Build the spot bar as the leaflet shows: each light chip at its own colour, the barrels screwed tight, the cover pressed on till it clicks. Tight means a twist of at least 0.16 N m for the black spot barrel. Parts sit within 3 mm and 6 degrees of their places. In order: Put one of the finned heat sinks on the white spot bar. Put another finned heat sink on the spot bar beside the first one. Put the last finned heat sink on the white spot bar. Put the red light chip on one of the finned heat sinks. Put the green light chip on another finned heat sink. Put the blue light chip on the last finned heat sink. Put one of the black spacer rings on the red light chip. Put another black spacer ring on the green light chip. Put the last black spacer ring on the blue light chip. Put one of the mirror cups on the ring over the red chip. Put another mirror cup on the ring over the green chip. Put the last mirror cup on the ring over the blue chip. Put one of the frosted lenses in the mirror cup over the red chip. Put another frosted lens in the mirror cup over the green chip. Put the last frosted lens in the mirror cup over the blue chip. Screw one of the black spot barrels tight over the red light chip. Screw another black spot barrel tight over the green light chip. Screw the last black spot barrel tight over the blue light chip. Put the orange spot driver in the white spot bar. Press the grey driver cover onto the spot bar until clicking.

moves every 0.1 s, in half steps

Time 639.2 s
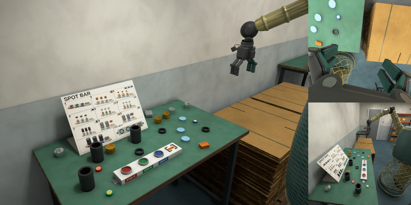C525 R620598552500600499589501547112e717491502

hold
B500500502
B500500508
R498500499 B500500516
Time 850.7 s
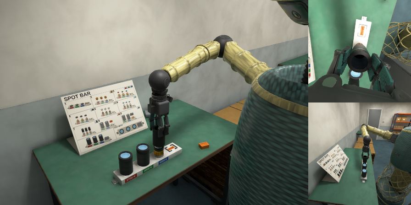C525 R503638468500600500552500415056e588561551

R500542500e492524502
R501542498e492524502
R501540498502498501500e493522503
R500532500
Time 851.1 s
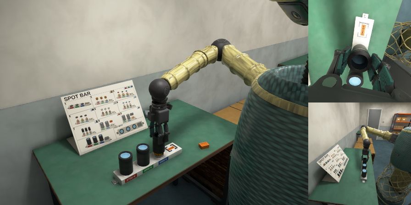C525 R503647468500600501553501415056e586566552

R501528498500500500500
R501520498
R500512500500504500500
R498506499500528500500
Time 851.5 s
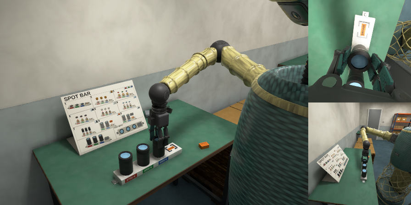C525 R503651469500600500549500413056e585568552

R499502497500558500500e497504501
R499502497500580500500
R501502498500594500500e498500499
R501502498500598500500
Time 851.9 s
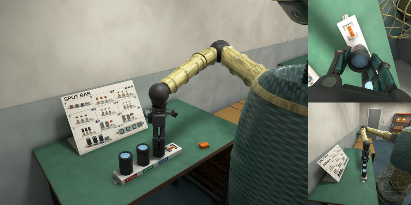C525 R503651468501600500489500401056e585568552

R501502498500600500500e500502500
R501502498502600501500
R501502498502598501500e498498499
R501502498500600500500
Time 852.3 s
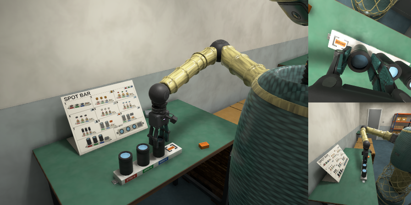C525 R503651468500600500430500429056e585567552

R501502498500600500500e498500499
R501502498500598500500
R501502498500598500500e502504504
R503502499500600500500
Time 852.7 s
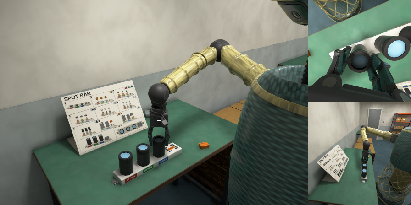C525 R503651468501600500400501506056e585567551

R503502499499598502500e504500501
R503502499499598502500
R503502499500598500500e503504502
R503502499500598500500
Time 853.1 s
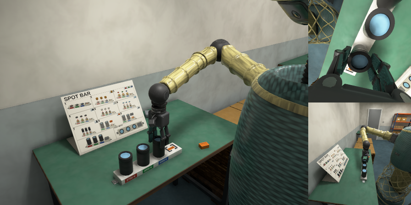C525 R503651468500600499431500573056e585566552

R503502499500600500500e501496498
R504502498500600500500e502500501
R504502498500600500500
R504502498500600500500e498498499
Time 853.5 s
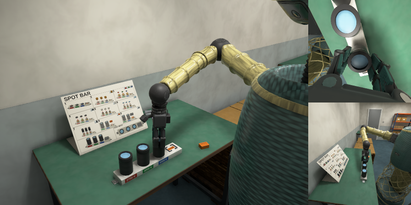C525 R503651468499600500501500600056e585565551

R504500498498598499500
R504500498498598499500e499498497
R504500498498598499500e500504500
R502500497498600499500
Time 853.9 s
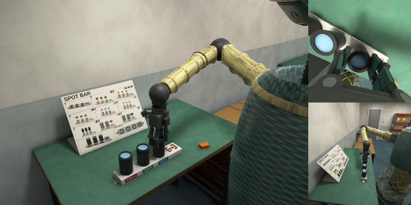C525 R503651469499600500569500572056e585565551

R502500497498598499500e498496499
R502500497499600502500
R502500497499598502500e503502502
R502500497499598502500
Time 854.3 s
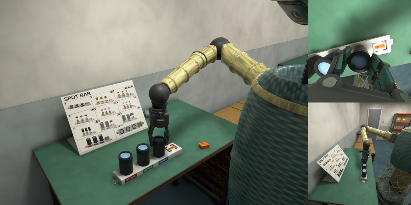C525 R503651469500600501600500505056e585564551

R502500497499592502500e503502502
R502500497499582502500
R502500497499558502500
R502500497499528502500
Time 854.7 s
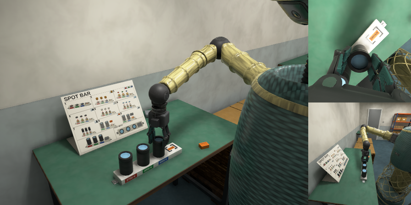C525 R503651469500600500589500454056e584563551

hold
hold
R501500496500500500511
hold
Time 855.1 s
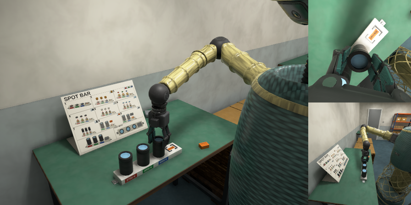C525 R503652468500600500588500453060e584563551

R501500498
hold
R500500500499496502500
R500500500500474500500e503506502
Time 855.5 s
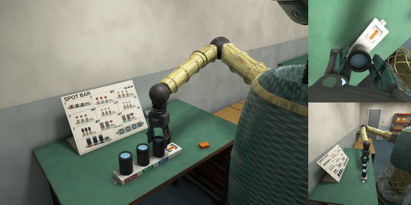C525 R503652468500600500590500456067e585563551

R500500500500446500500
R498498499500422500500e502504501
R498498499500408500500
R500500500500402500500e502506501
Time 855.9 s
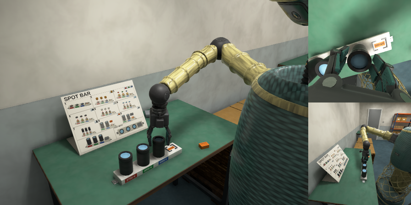C525 R503652468500600500600500507067e585564551

R500500500500400500500
R500500500500400500500e502506501
R498498499500400500500
R500500500500402500500e500506500
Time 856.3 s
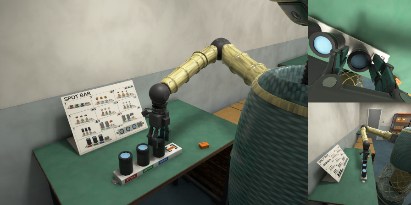C525 R503651468500600499560501580067e585565551

R501500498502402501500
R501500498500402500500e500504500
R500500500501402498500e499508502
R500500500500402500500
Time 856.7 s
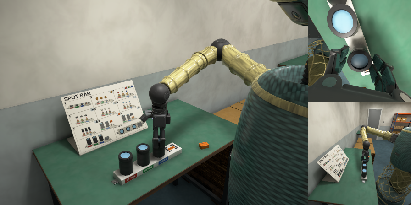C525 R503652469500600499489501599067e585566551

R498500499500400500500e501504503
R499500497500402500500
R501500498500400500500e498504499
R500498500500402500500
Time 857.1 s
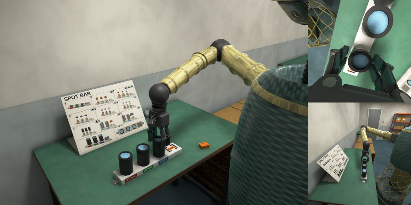C525 R503652468500600499423501564067e585566552

R500498500500402500500e500504500
R498498499500402500500
R500500500500400500500e498504499
R500500500502402501500e500504500
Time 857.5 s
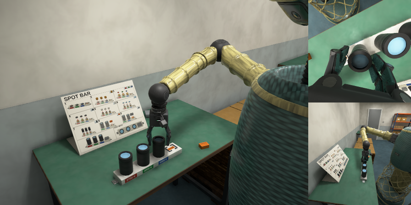C525 R503652468501600499400501494067e585567552

R500500500500402500500e501508503
R500498500500402500500
R500500500500402500500e500504500
R501502498501400498500
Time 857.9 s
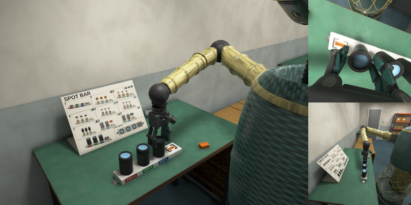C525 R503652469501600500431500427067e585568552

R501500498500402500500e500504500
R498498499500402500500
R500500500500402500500e500504500
R500500500500400500500
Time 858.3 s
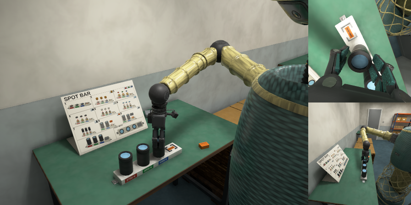C525 R503652469500600500500500400067e585568552

R500500500500404500500e503506502
R499498497500418500500
R499500497500440500487
R498500499500470500500
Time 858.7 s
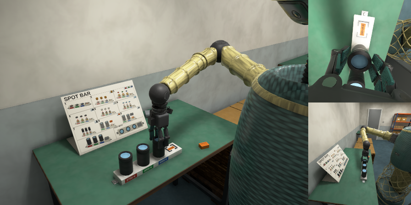C525 R503651468500600500552500414057e585568552

R500500500
Re502508501
R500500500500512500500
R500500500500538500500
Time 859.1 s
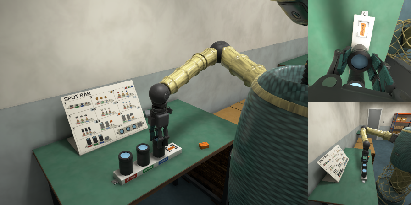C525 R503651468500600500547500411056e585568552

R500500500500564500500e498498499
R500500500500584500500e498502499
R500500500500596500500
R500500500500598500500e498498499
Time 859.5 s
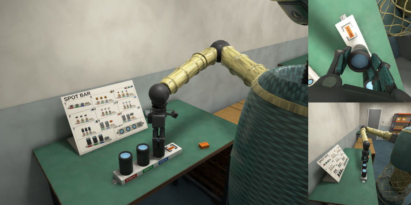C525 R503651468500600500493500400056e585568552

R500500500501600498500
R502500501500600500500e499498497
R502500501502598501500e503504502
R502500501502600501500
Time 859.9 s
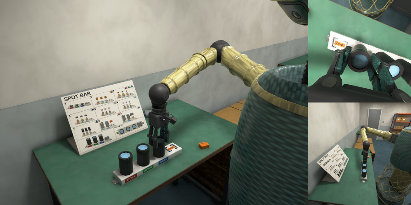C525 R503652468500600500420500440056e585568552

R502500501501600498500e497494498
R503500499501598498500e500500500
R502500501500598500500
R503500499500598500500e502500501
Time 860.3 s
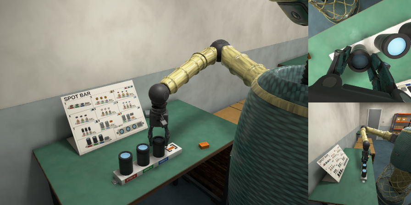C525 R503652468500600499400500502056e585567552

R503500499500600500500
R503500499500600500500e501494498
R503500499501598498500e498498499
R501500498501598498500
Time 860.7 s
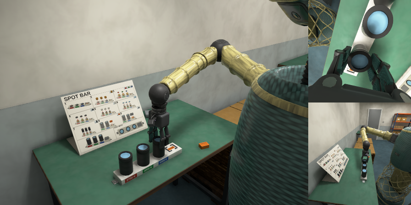C525 R503652468500600499436500577056e585567552

R501500498500598500500e498496499
R501500498500600500500
R501500498500598500500e498498499
R501500498500598500500e500500500
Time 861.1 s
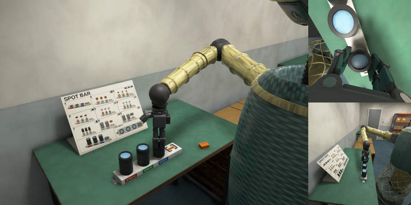C525 R503652468500600500497500600056e585566551

R501500498500598500500e500498500
R500500500500600500500e498498499
R500500500500598500500
R500500500500598500500e500498500
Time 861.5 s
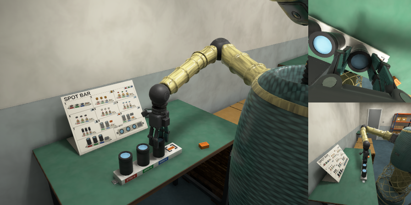C525 R503652468500600500573500568056e585565551

R500500500500598500500
R500500500499598502500e503502502
R500500500499600502500
R500500500500600500500e498496499
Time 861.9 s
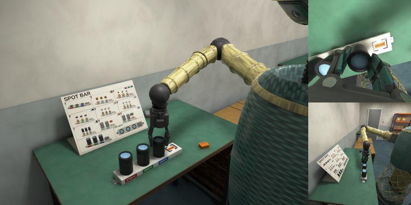C525 R503652468499600500600501499056e585564551

R500500500500588500500
R500500500500574500500e500500500
R500500500500550500500
hold
